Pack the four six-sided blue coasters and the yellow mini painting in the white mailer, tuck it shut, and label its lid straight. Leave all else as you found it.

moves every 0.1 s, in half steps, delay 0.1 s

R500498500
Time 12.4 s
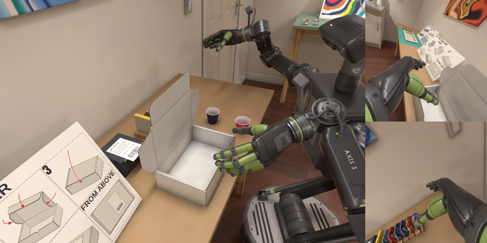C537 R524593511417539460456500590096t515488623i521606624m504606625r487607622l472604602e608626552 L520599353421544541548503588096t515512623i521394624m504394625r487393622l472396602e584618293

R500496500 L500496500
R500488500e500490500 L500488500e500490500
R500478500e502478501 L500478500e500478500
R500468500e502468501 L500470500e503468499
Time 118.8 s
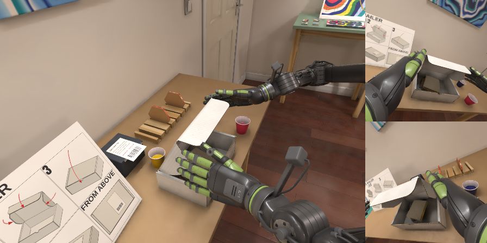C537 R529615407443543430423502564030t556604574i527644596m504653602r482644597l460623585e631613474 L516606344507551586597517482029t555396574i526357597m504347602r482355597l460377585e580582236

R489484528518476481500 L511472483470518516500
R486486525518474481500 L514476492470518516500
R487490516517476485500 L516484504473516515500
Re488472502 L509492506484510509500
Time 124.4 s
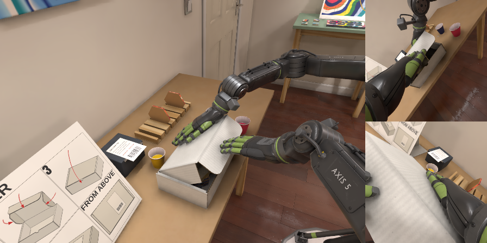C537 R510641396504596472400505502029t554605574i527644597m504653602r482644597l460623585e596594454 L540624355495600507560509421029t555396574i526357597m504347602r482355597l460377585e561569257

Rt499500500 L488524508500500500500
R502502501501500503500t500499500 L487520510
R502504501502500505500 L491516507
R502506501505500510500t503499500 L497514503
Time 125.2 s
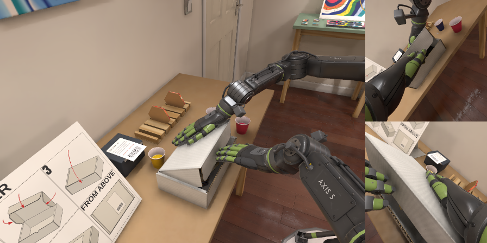C537 R510643396494597476400494502030t556604574i527644597m504653602r482644597l460623585e597596455 L537633357494600507560510421029t555396574i526357597m504347602r483356598l460377585e559574259

R501512503508500512500 L504512500r498499499
R499512502506500511500 L504512500m500499499r498499498
R499512502506500513500t502500500 L503510499
R499512502508500514500 L503510499r498498497
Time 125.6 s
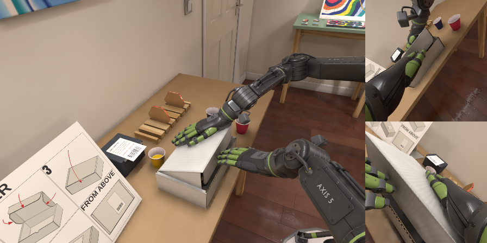C537 R509645396485597481401485502030t556604574i527644597m504653602r482644597l460623585e598598456 L538636356494600507560509421028t555396574i526357597m504347603r483357599l460377585e559575259

R501512503508500514500t500500501 L503510499r499498498
R501512503506500513500 L504508500m499498497r499497497
R500512504506502511500t498501500e506510502 L510502497m499497497
R500514506508502514500t499500500 L523498490
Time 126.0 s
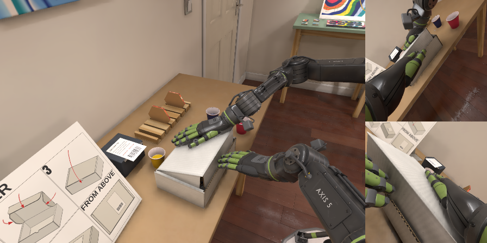C537 R508647396476596485403476501030t558603574i527644597m504653602r482644597l460623585e600601456 L539639356495600507560508421028t555396574i526357597m505348603r482356599l460377585e559577258

R498512506508500514500 L533496483m500499500
R499512504508500514500t499500500 L535494477502500501500m500502502r501501501
R499512504509500516500t499501500 L520492467503498503500e526498467
R497512503509500516500t498501500 L496488455505496504500
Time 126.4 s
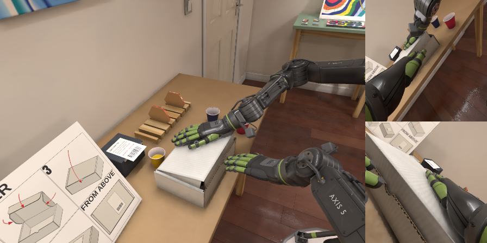C537 R507649398467594490406467500030t556604574i527644597m504653602r482644597l460623585e601604456 L544638352494600507560509421029t555396574i526357597m504346602r481354596l460377585e562578254

R497510503509500516500 L480482447508494507500m500501500
R496510505509500516500t499500501 L472482440510492508500m500497496
R495512507509502516500 L470482439510494508500
R495512507509502516500 L469482443510494508500
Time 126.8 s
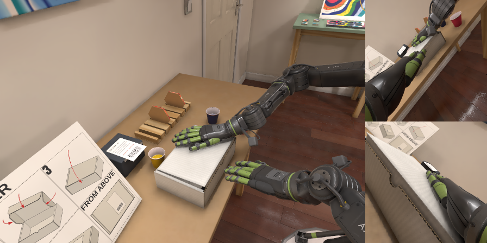C537 R506651398457590496410457497029t555604574i527644597m504653602r482644597l460623585e602609455 L541636341489599513563517424027t555396574i526357597m504351608r482355597l460377585e573579242

R495512507508500514500t501500500 L474484451508494507500
R495510507506500513500 L482488465507494505500
R495514507504500512500t499500500 L488492480
Rt497501500 L494496493
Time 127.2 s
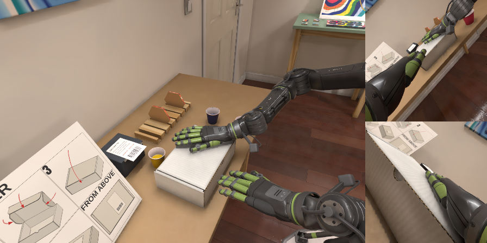C537 R504651399449586501414449494030t556604575i527644597m504653602r482644597l460623585e603613454 L535632330483597519565525428027t555396574i526357597m504350606r482355597l460377585e584580233

L497498501499500502500
Rt499501500 Lm500501500
Rt502499499
Lm500496495
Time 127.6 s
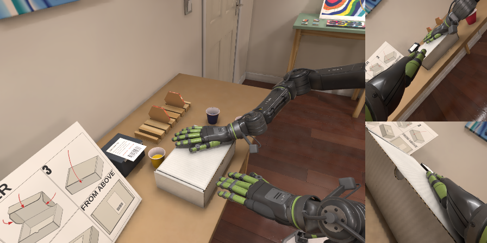C537 R504652399449586502414449494029t554605575i527644597m504653602r482644597l460623585e603613454 L534632329482597519565526429027t555396574i526357597m504351607r482355597l460377585e585580233

Rt498501500
Rt499501500
Rt494502500 L500500504
Rt499500500
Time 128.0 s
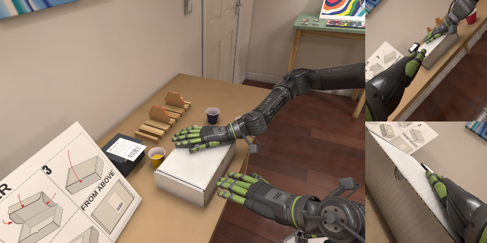C537 R504652399449586502414450494029t555604574i527644597m504653602r482644597l460623585e603613454 L534632329482597519565526429027t555396574i526357597m504350607r482355597l460377585e585580233

Rt502499500
R500514506t504498500
hold
hold
Rt504499500 Lt511508504i500504505m500499498r500502502
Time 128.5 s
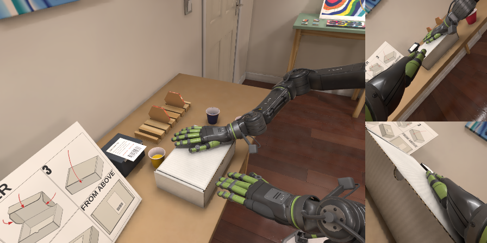C537 R504652399449586502414449494030t555604574i527644597m504653602r482644597l460623585e603613454 L534632329482597519565526429027t555396574i526357597m504350606r482355597l460377585e585580233

Rt505498500 Lt523533520i499515515m501509507r501519515l500508508
Rt503499500 Lt514563538i498524520m502524514r504571520l506542520
Rt499500500 Lt480585545i498531521m502535515r507598486l515576501
Rt501500500 Lt441585530m501533509r506578451l517570471
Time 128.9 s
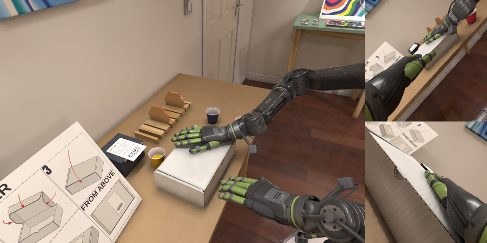C537 R504652399449586502414449494031t558603574i527644597m504653602r482644597l460623585e603613454 L534632329482597519565526429045t576426594i525371611m505361617r484382616l462391597e585580233

Rt500500501 Li499514507l505539459
Lt467529499i500505502l506510472
Rt497501500 Lt488510497l504501490
R502510507 L497496503t495494500i500505501m500506500r500499498l502500495
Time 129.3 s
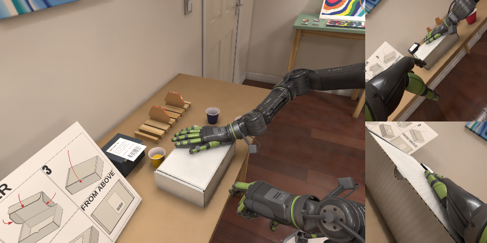C537 R504652399449586502414449494031t559602575i527644597m504653602r482644597l460623585e603613454 L534632329482597519565526429096t520509624i524394624m506393626r490460568l477461564e585580233

R506490511t497501500e510504508 L481486516505494504500t498485501i500514501m500512500
R512466518e513488522 L462474532509488510500t499485501i500514501m500511500
R514438529498498506500e515466534 L446462545514484514500t500489500i500511500m500511500
R515418538500494496500 L436456552515482517500t500489500i500511500m500511500
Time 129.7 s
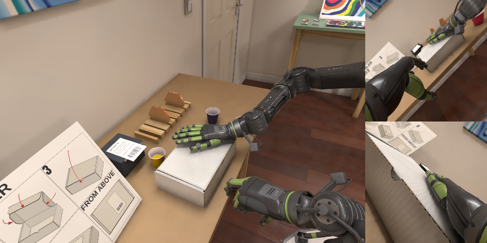C537 R505649400448585502415448494030t555604575i527644597m504653602r482644597l460623585e604611456 L529630333478595521567530433077t515498625i524407626m506404626r490459566l479461559e581580235

R512412546499490487500 L429460556517480517500t500487500i500511500m500512500e442502550
R510418551499486480500 L423468558517480517500t500488500i500511500m500512500e439508556
R508420555498484478500 L421476559515482517500t500490500i500512500m500512500e438514564
R507424552498486478500 L420484561515482517500t500491500i500512500m500512500e443522568
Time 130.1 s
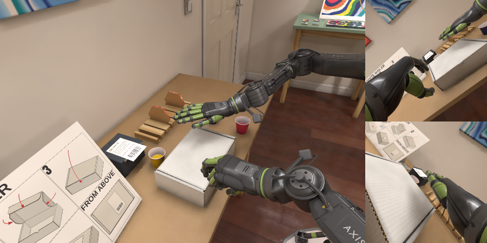C537 R507632410456590498411456488030t555604575i527644597m504653602r482644597l460623585e607594466 L512621345463589528571546447049t515484625i524420626m506418626r490459566l479461559e569581246

R507438542498488482500 L419492563513484516500t500499499i500503499m500502499
R506454528499492487500 L419496563513484516500t501483496i499509498m500509497r500500498l500500499
R505478515 L418500562513484516500t500496499i500504499m500503499r500501500l500500501
L418502560513484516500t501481495i499511498m500511498r500500499l500500499e462534586
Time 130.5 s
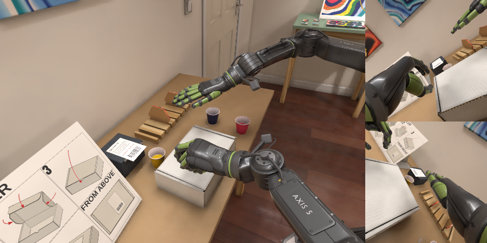C537 R509619419468595494407468480030t555604575i527644597m504653602r482644597l460623585e610579469 L493619359450581531571559461031t515475624i524430625m506428624r490459565l479461559e557586261

L421504559512484513500t499505502i500499501m500501502r500500501l500500501
R503496499 L425508559510486513500t500493499i500503500m500503500r500499500l500500499
L435520550507490509500t499510503i501495502m500497502r500500501l501500501
R503498499500498500500 L448532540
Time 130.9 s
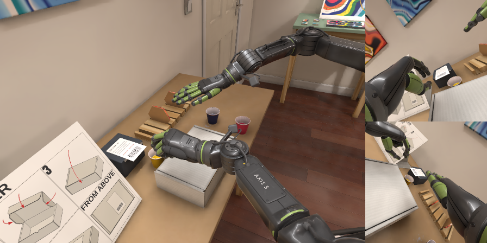C537 R509618419469595494407469480030t555604575i527644597m504653602r482644597l460623585e611579469 L475620372439573532569568475017t515467623i523436625m506434625r490460565l478461559e551594280

L460534531501498503500e493520562
L472532523i500499500
L485518511
hold
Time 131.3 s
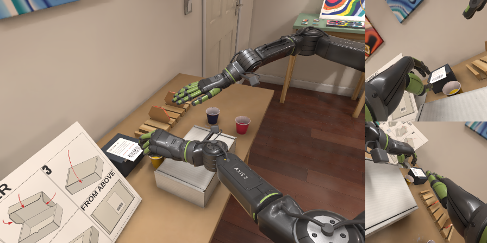C537 R509618419469595493407469479030t555604575i527644597m504653602r482644597l460623585e611579470 L465627380437571532568570477025t515473625i524433626m506433626r490460566l479461560e549599293

hold
hold
hold
hold
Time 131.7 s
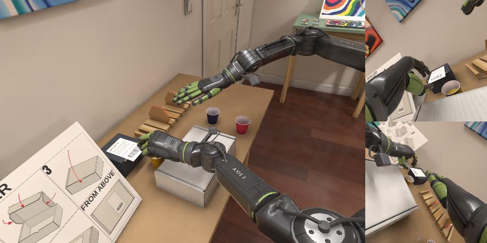C537 R509618419469595493407469479030t555604575i527644597m504653602r482644597l460623585e611579470 L464628380437571531568570477025t515473625i524433626m506432626r490460566l479461560e549599294

R501498496 L501496498
L501496496
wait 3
Rt501499501i499496504m500499501
Rt502492506i493476520m499478517r501492508l500499502
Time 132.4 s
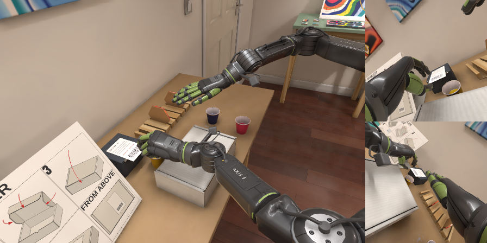C537 R509618419469595493407469479030t555604575i527644597m504653602r482644597l460623585e611579469 L464628380437571531568570477025t515473625i524433626m506432626r490460566l479461560e549599293

Rt498479512i490445530m499431521r503452523l502480515
Rt488466512i493419522m501400489r506409505l510437514
Rt475457503i497430507m503420458r507410465l516421485
Rt472461496i500459497m502462452r505447447l513443461
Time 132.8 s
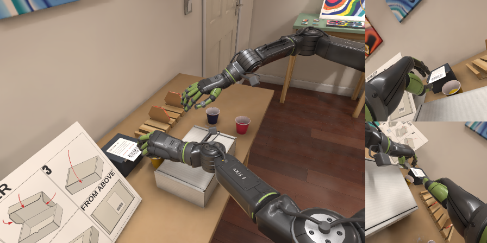C537 R509618419469595493407469479000t551585587i517591628m504582622r485593620l464596602e611579469 L464628380437571531568570477025t515473625i524433626m506432626r490460566l479461560e549599293

Rt479474493l510479462
Rt490489496i500496499
Ri501496499r500500497
Rt498498499i500498499l500500498 L492508503
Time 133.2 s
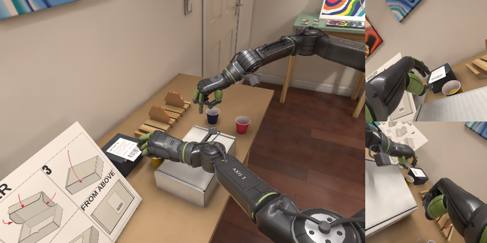C537 R509618419469595493407469479000t523547581i517550625m506544575r490540567l478539562e611579469 L464628380437571531568570477025t515473625i524433626m506432626r490460566l479461560e549599293

Ri500499500 L475526514
Rt498498499 L465534523
Ri500499500 L466530525
Ri500499500 L472518523
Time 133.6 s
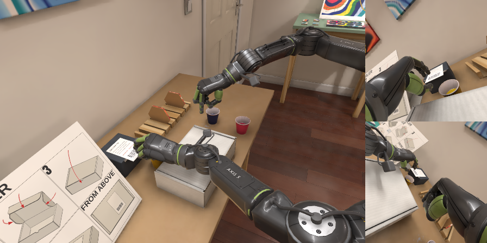C537 R509618419469595493407469479000t522545580i517548625m506544574r490540567l478539560e611579469 L459633383437571531568570477026t515474625i524433626m506432626r490460566l479461560e550602300

L477506521
L486498514
L496496505
hold
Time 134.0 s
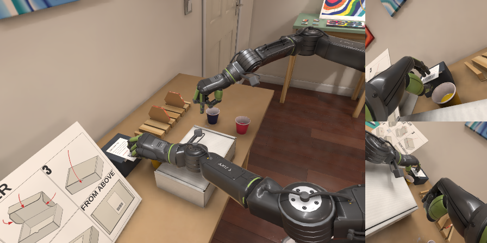C537 R509618419469595493407469479000t521544580i517547624m506544574r490540567l478539560e611579469 L454636388437571531568570477026t515474625i524433626m506432626r490460566l479461560e551604311

R501498496
Lt500494500i500506500m500506500
hold
Lt500494500i500506500m500506500
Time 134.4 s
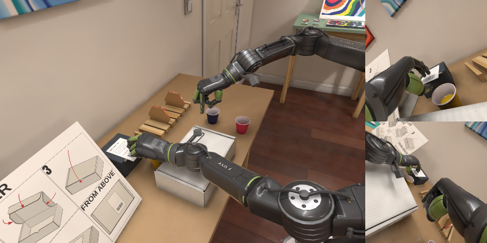C537 R509618419469595493407469479000t521544580i517547624m506544574r490540567l478539560e611579469 L453636388437571531567570477023t515473625i524434626m506434626r490460566l479461560e551604311

Lt500495500i500506500m500506500
Lt500495500i500506500m500506500
Lt500495500i500507500m500506500
Lt500494499i500507499m500502499
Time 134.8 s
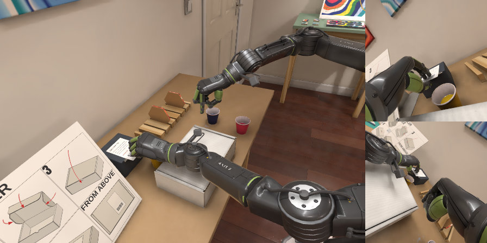C537 R509618419469595493407469479000t521544580i517547624m506544574r490540567l478539560e611579469 L453636388437571531567570477008t515465625i524442626m506442626r490460566l479461560e551604311

Lt500497499i500504499m500503498
Lt501491497i499504498m500506497r500500499l500500499
Li498504498r500500498l500500498
Lr500500497l500500497
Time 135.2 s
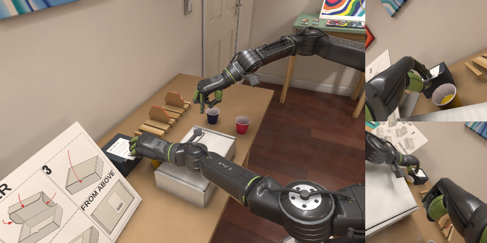C537 R509618419469595493407469479000t521544580i517547624m506544574r490540567l478539560e611579469 L453635388437571531567570477004t515464625i525446626m506443626r490460566l479461560e551604311

L503500499500502500500t500494498
Lt500494498i499505498r500499498l500499498
Lt501493498m500506497r500499498l500499498
Lt501492497i499505498m500507497r500499498
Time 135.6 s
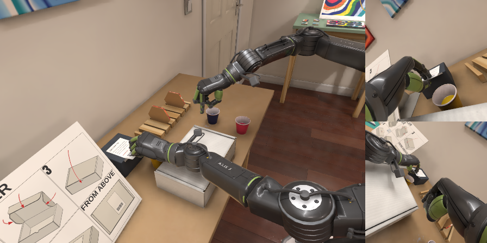C537 R509618419469595493407469479000t521544580i517547624m506544574r490540567l478539560e611579469 L453635388437570532567571477002t515462624i524446625m506443626r490460563l479461557e551604311

L501498498500500500500t501491497i499506498
L501488498501500503500t501490497m499508497r500500498l501500499
L500480500502500505500t501490497i498507498l500500498
L498474499504500506500t501489496i498508497r500499498
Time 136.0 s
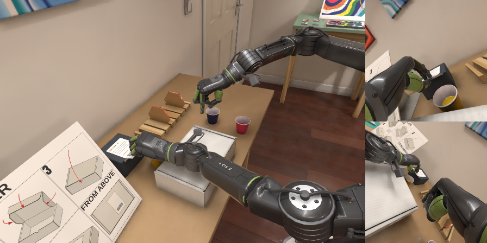C537 R509618419469595493407469479000t521544580i517547624m506544574r490540567l478539560e611579469 L453634388436570532566571477000t515460623i524447625m507445625r490459561l478460555e551604311

L497466501506500507500t501488496i498508497m499507497l500499499e498490506
L497462501505500509500t501487495r500499499l500499499
L495460502503500510500t501486494i498508496m500507496r500499499
L493460502505500510500t502485494i498509496m500508496r500500498l500500499
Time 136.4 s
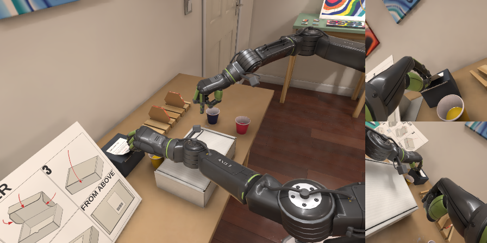C537 R509618419469595493407469479000t521544580i517547624m506544574r490540567l478539560e611579469 L452628389432565534562576480000t515458623i524448625m506447625r490458559l478459553e550602311

L492458503506500511500
L495456502506500511500t502484494i497510496m499509496r500500498l501500499
L500446500506500511500
L506438496508500514500
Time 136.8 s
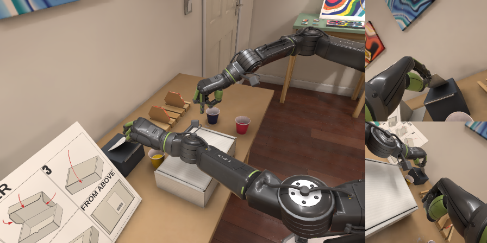C537 R509618419469595493407469479000t521544580i517547624m506544574r490540567l478539560e611579469 L450619390428558537556581482000t515458623i524449625m507447625r490458557l478459552e550602313

L528444494507500516500e495492470
L563466488504502512500e494498439
L588484483500502506500
L602496482499502504500
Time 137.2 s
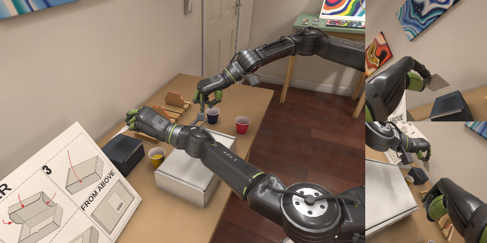C537 R509618419469595493407469479000t521544580i517547624m506544574r490540567l478539560e611579469 L456608389422549539548587485000t515458623i524449625m507447625r490458556l479459552e549600304

L605500483497504503500
L605502485497504503500t501484493r499499499l500499499e509510445
L605502485497502503500e509508454
L607504486497502503500e509508461
